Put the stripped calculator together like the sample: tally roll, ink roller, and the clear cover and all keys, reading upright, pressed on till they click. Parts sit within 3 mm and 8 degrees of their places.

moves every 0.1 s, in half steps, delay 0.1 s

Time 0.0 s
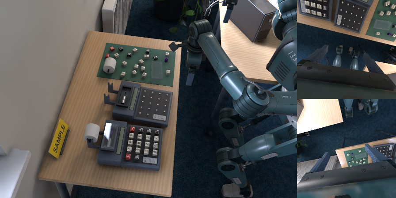C553 R596710531500600500490500401110e644669587 L553727456500600501509499600110e589684389

hold
B503501500
B511505500
B523510500
B535514500
B544518500
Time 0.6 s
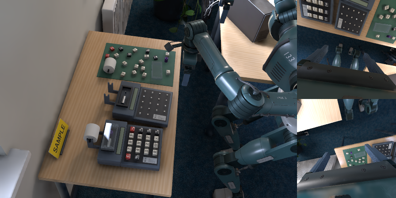C553 R589710529499600500490500401110e639669585 L547726454499600501509499600110e584684388

B551521500
B556523500
B559524500
B560524500
B558524500
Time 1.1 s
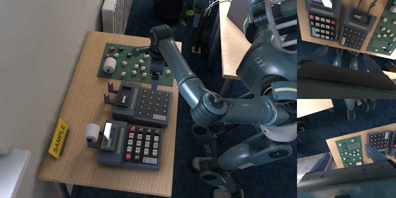C553 R558710520500600500490500401110e610669577 L516727445500600501509499600110e555684379

B554522499
B548520499
B540517500
B531513500
B520508500
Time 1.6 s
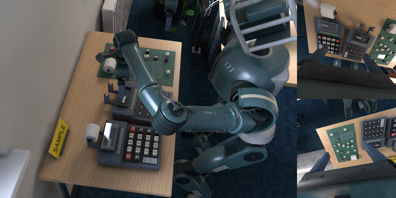C553 R531710512500600500489500401110e582669568 L489727436500600501509499600110e526684371

B508503500
hold
hold
hold
hold
